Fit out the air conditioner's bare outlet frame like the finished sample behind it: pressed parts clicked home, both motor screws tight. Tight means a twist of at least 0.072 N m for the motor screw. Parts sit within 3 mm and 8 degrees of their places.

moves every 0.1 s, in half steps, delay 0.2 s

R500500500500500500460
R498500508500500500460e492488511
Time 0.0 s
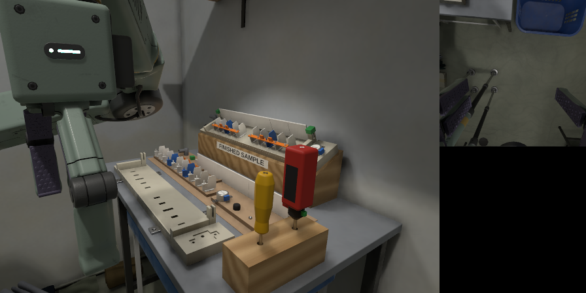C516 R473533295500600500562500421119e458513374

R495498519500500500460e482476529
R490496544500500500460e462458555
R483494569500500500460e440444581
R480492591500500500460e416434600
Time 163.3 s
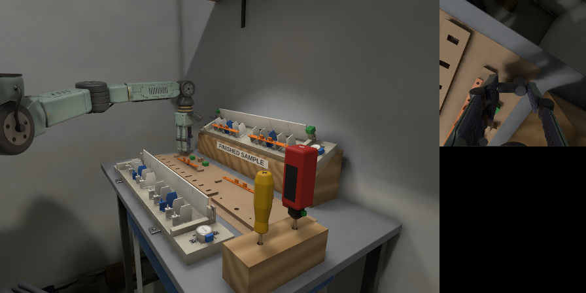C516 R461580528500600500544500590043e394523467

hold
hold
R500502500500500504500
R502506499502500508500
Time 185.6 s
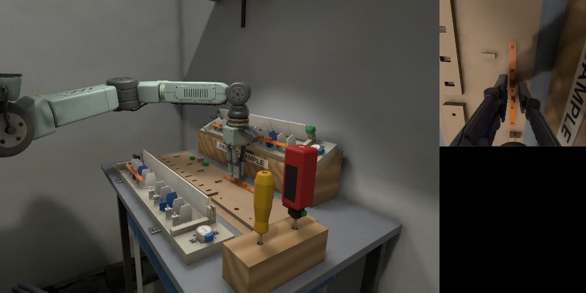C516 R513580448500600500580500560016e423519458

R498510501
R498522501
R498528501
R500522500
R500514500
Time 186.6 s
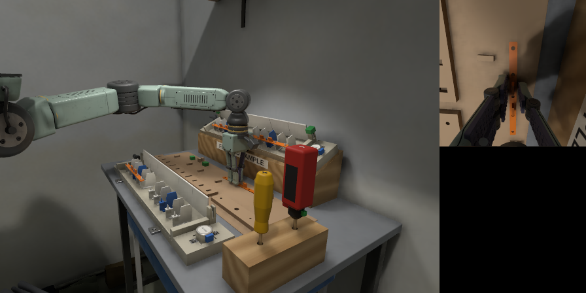C516 R513585448500600500580500560015e423522459

hold
hold
hold
hold
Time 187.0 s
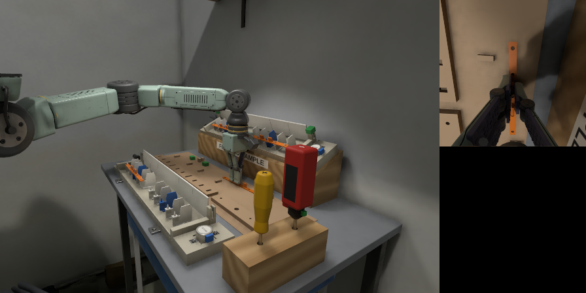C516 R513585448500600500580500560003e423522459

hold
hold
hold
R500484500
R499466498
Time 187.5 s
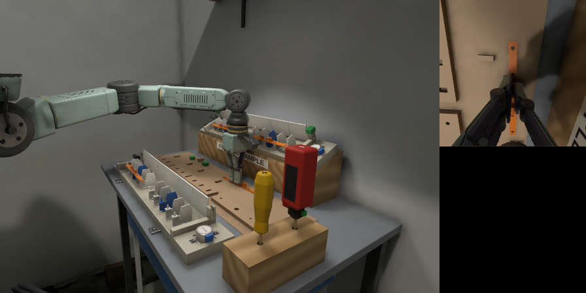C516 R513585448500600500580500560003e423522459

R491436491
R478418480
R457418460
R439432440500502500500
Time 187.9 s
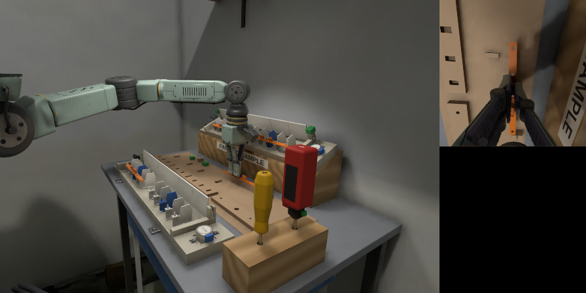C516 R511574447500600500580500560003e421516459

R423454428
R415470421499504503500
R411484419
R414492420497504504500
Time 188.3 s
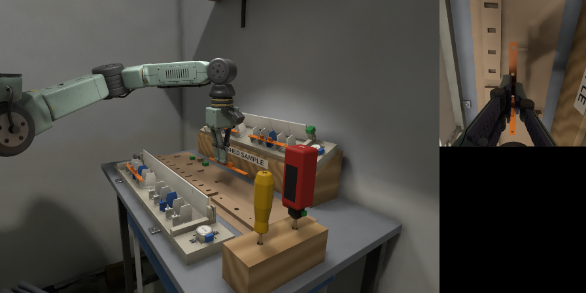C516 R496563433501600501581498559003e410508461

R412498416e457498510
R413500418498504501500e463498507
R412504416
R413508418498504501500
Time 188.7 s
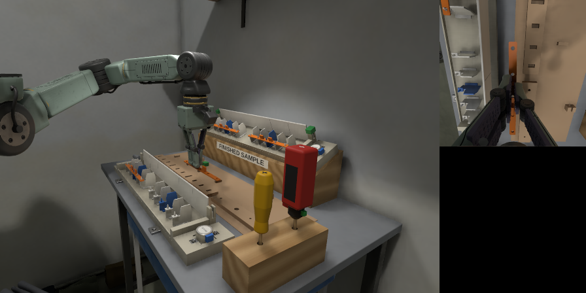C516 R476562415501600501582499557003e401507463

R422522427
R437536441
R461540462
R484536484
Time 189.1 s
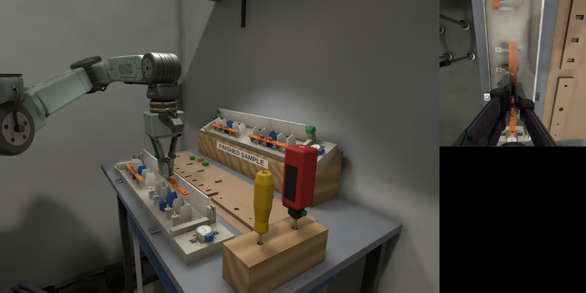C516 R462567401501600501583499556003e396505463

R497522495
hold
hold
R500500500
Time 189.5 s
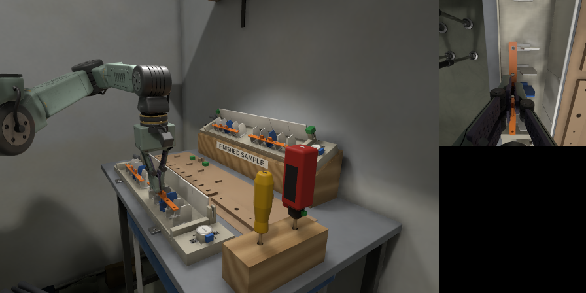C516 R461570400500600500583500556003e397507464

R500502500
R500508500500502500500
R500512500
R500514500
R500516500
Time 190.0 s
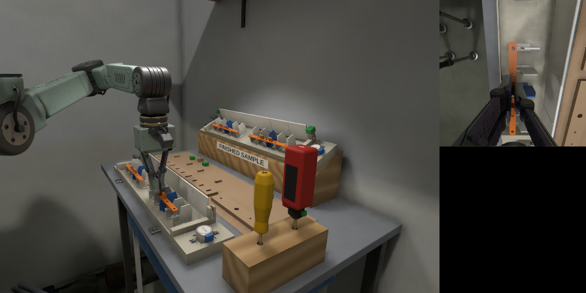C516 R461572400500600500583500555003e397508464

R500516500
R500514500
hold
hold
